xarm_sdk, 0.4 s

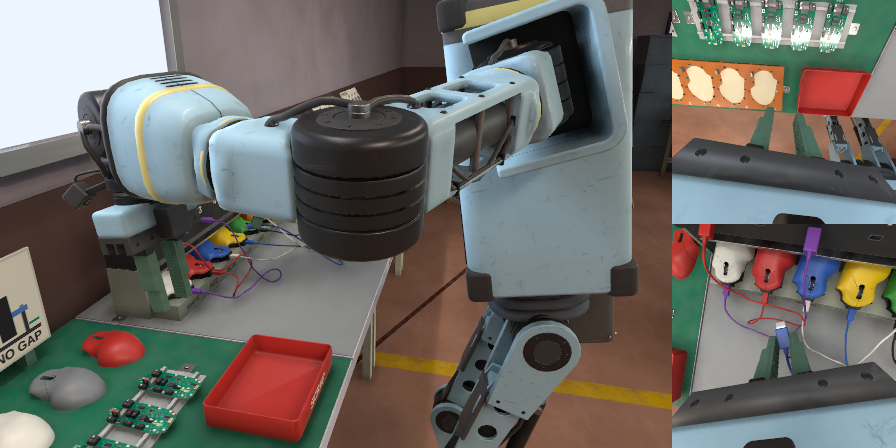R 522 -71 149, 37 19 -91, 41 -91 -2, 16. L 406 443 248, -14 2 -99, -17 -99 0, 28. Base. Camera 80 890 526, 24 -91 -35, -97 -25 -1
right.set_servo_cartesian([522.4, -71.5, 148.8, -178.9, -24.6, 23.9])
right.set_gripper_position(121)
left.set_servo_cartesian([405.6, 442.7, 247.5, 179.9, 8.4, -9.7])
left.set_gripper_position(214)
base.move(0.0, 0.0, 0.0)

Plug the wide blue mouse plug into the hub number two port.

right.set_servo_cartesian([597.5, -11.8, 167.9, -179.7, -24.8, 1.7])
right.set_gripper_position(4)
left.set_servo_cartesian([405.6, 442.8, 247.3, 179.8, 8.4, -9.7])
